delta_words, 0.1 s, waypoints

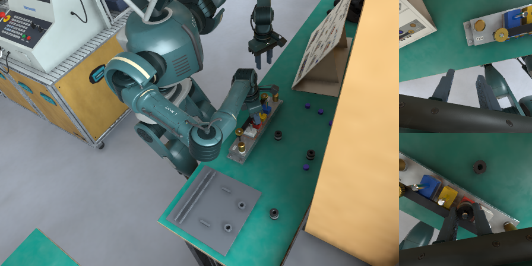R 68 867 760, 14 99 2, 16 0 -99, 27. L 126 794 982, 0 100 0, -87 0 -49, 41. Base. Camera 961, -13 76 63, 99 17 0

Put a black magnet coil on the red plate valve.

R down 2 cw 1 open 10 L down 1 near 1 tipaway 0 B500500500
